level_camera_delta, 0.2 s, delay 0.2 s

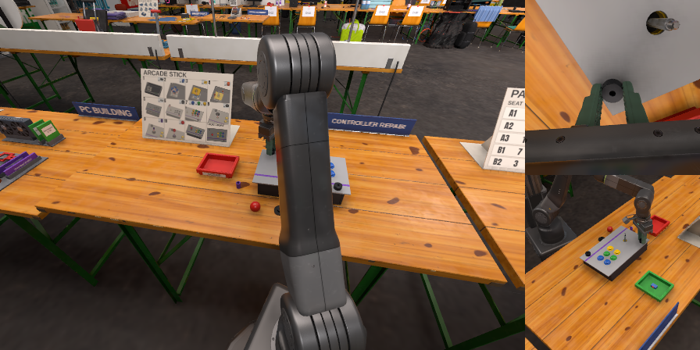R 35 491 691, 0 100 0, -55 0 -84, 24. Base. Camera 569, 0 67 74, 100 0 0

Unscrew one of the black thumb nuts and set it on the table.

R500500500500410500491 B500500500
